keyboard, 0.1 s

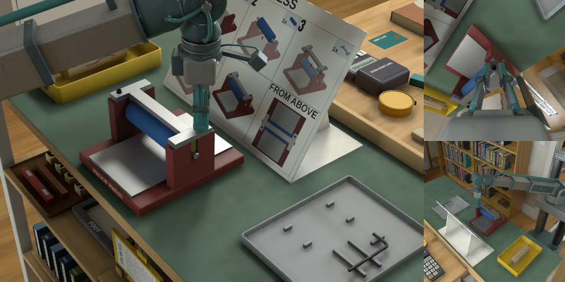R -14 686 976, 0 100 0, -7 0 -100, 16. Base. Camera 832, 0 60 80, 100 0 0

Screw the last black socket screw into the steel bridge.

-
